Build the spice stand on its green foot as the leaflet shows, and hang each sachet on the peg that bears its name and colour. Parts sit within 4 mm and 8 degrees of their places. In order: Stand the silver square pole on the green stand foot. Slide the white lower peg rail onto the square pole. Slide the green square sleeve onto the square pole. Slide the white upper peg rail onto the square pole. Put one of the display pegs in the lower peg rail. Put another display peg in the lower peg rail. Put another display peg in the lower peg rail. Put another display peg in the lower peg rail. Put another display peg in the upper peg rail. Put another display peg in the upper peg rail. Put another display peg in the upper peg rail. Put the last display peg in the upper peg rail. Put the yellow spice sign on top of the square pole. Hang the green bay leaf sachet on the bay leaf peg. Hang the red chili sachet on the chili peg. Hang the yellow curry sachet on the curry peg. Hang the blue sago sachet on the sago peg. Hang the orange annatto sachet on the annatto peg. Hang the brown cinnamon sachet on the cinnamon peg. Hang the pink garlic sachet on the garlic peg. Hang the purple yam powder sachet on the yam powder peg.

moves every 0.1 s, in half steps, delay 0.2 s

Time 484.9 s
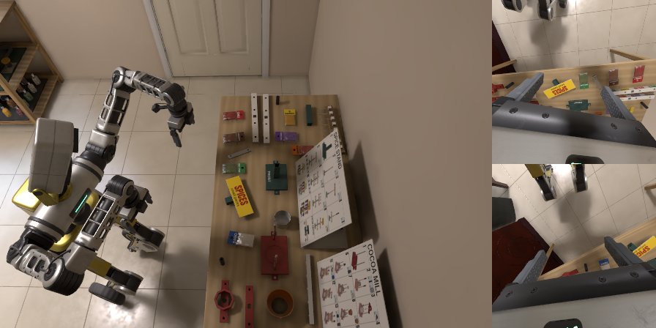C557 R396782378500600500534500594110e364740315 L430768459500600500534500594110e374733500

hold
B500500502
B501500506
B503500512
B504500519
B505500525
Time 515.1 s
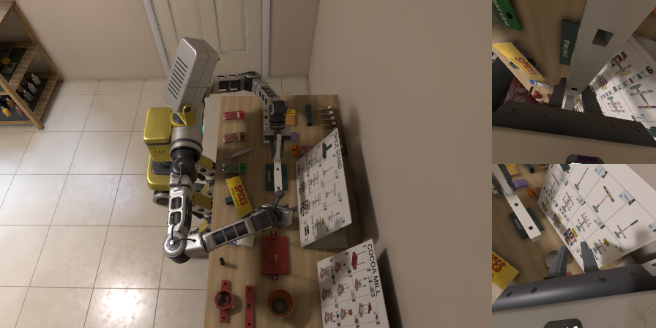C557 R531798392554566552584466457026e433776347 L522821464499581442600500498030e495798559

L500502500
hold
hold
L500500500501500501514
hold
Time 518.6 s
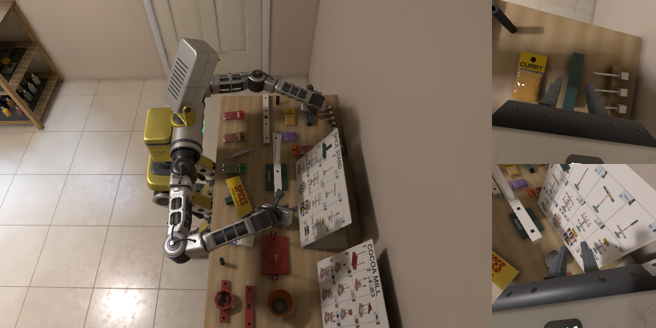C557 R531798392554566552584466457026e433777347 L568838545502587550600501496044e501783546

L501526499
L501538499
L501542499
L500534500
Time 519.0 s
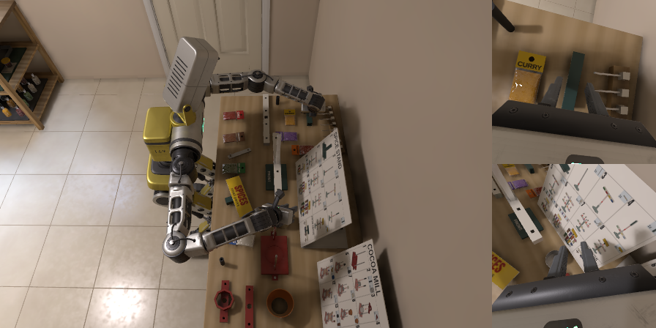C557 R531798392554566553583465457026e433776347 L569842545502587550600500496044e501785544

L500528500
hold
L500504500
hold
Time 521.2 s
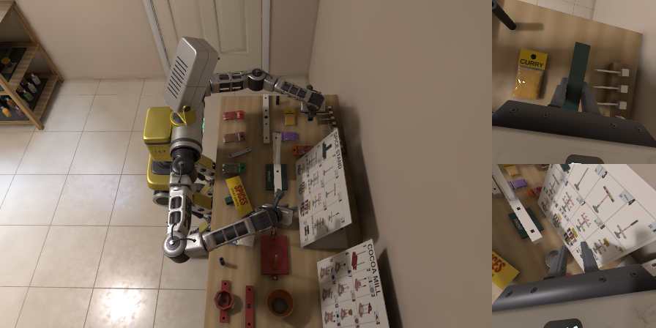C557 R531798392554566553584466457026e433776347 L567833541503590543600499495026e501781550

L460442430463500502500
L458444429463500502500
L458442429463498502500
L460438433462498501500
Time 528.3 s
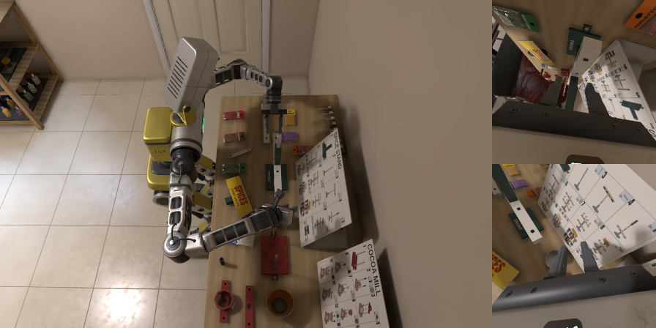C557 R531798392554566553584466457026e433776347 L518810492499566425600500498045e475798587

L492548597524500499500
L490546596524500499500
L490546596524500502500
L492546597524500502500
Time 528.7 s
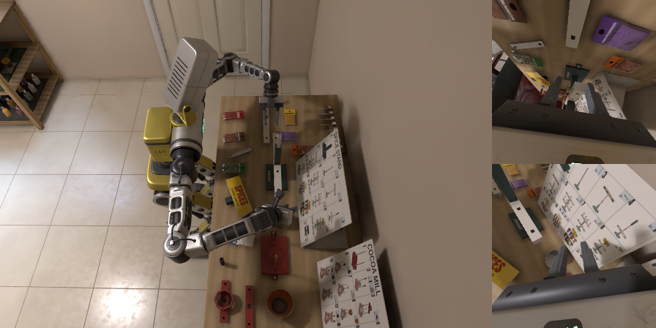C557 R531798392554566553584466457026e433776347 L516821514499578438600500498045e464795596

L492546597524500499500
L492546597524500499500
L493544590523500500500
L493540579520500500500
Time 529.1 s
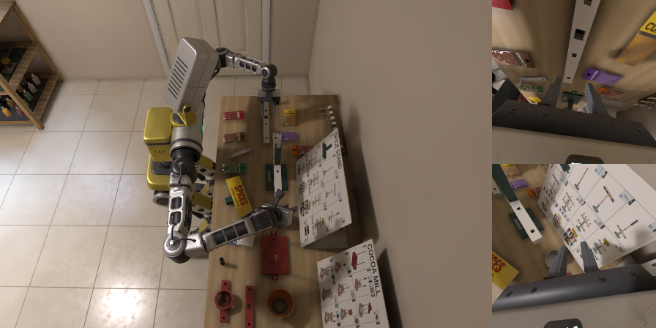C557 R531798392554566553584466457026e433776347 L515830532499587451600500498045e456793600

L494530556514500500500
L497518534508500500500
L498508516
L500502506
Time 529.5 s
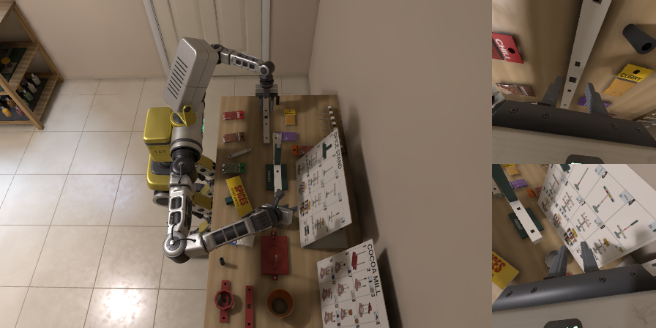C557 R531798392554566553584466457026e433776347 L513838550499593464600500498045e450790603

hold
L501500499
hold
hold
L501510499
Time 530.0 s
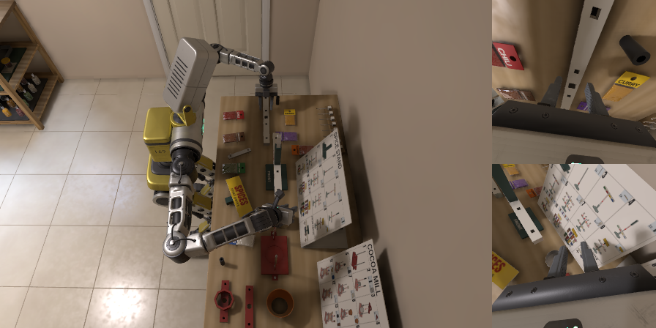C557 R531798392554566552584466457026e433776347 L513839552499594465600501498045e449790603

L503522497501500499500
L501534499
L499540499
L500534500e501502499
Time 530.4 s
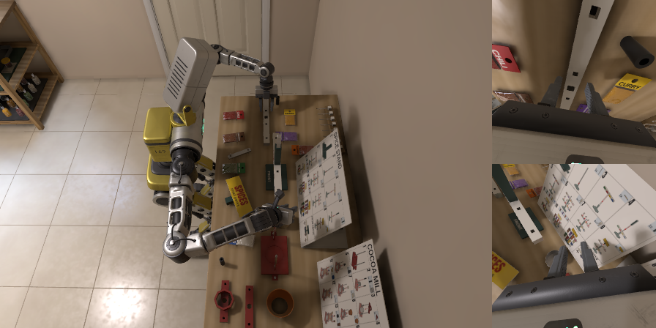C557 R531798392554566553584466457026e433776347 L513844551499594466600500498045e449791603

L501526499
L500514500
hold
hold
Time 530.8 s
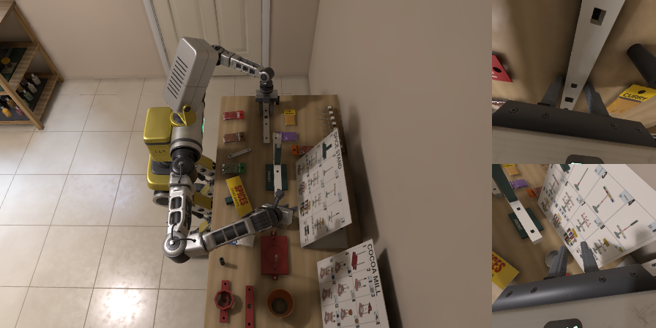C557 R531798392554566552583465457026e433776347 L513850551499594466600500498044e449792602

L500500500500500500460
L500500500500500500460
L500500500500500500471
hold
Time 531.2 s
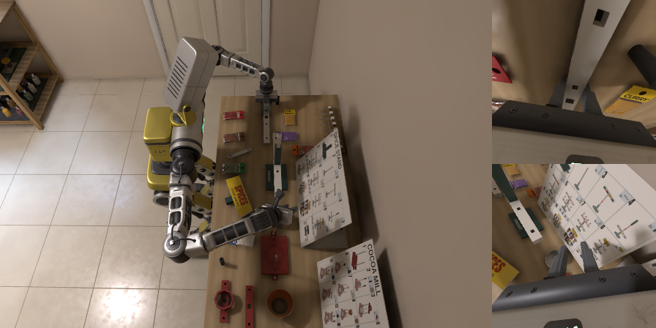C557 R531798392554566553584466457026e433776347 L513850551499594466600500498029e449792602

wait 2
L500488500
L500472500
L501448496
L500428489
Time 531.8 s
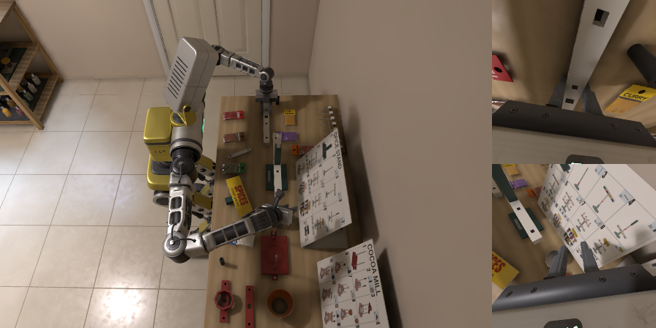C557 R531798392554566552584466457026e433776347 L513847551499594466600500498030e449791603

L495418472
L491416453
L491420439
L489426429
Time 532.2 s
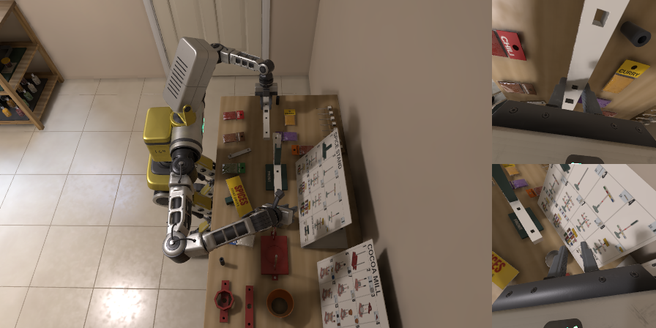C557 R531798392554566552583465457026e433776347 L512830545500594466600500498030e452789602

L491432425
L492434424e561490471
L497434422
L499436422
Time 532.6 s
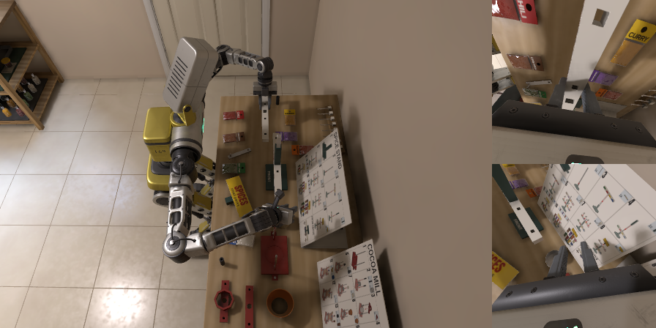C557 R531798392554566552584466457026e433776347 L510814529499594466600500498030e464788597

L501436421
L501436421
L502438419
L504438421e557458438
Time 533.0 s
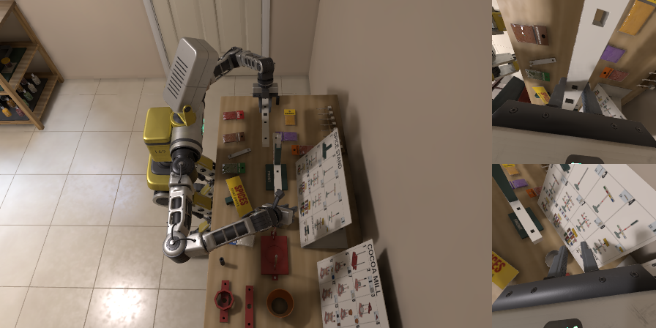C557 R531798392554566552583466457026e433776347 L510800512499594467600500498030e481783585

L504438421e545438443
L502438419e540436435
L504438418e538446427
L505440419e532452424
